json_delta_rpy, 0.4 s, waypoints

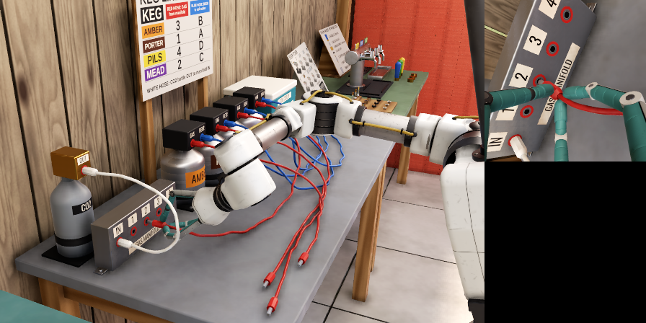R 712 158 58, 80 -6 -60, -60 4 -80, 13, tips 0 -23 200, 8 -1 197, -7 -2 196. Base. Camera 35 956 643, 48 -80 -37, -86 -52 0

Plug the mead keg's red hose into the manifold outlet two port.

{"arm": {"position": {"x": 15.8, "y": 2.1, "z": 1.5}, "rotation": {"roll": 0.0, "pitch": -3.4, "yaw": 2.2}, "grip": 0.07, "thumb": {"thumb_x": 0.0, "thumb_y": 1.1, "thumb_z": -0.2}, "index": {"index_x": -16.5, "index_y": -3.9, "index_z": -7.4}, "middle": {"middle_x": 14.3, "middle_y": -2.4, "middle_z": -5.3}}, "base": {"forward": 0.1, "left": -0.1, "turn_left": 0.0}}
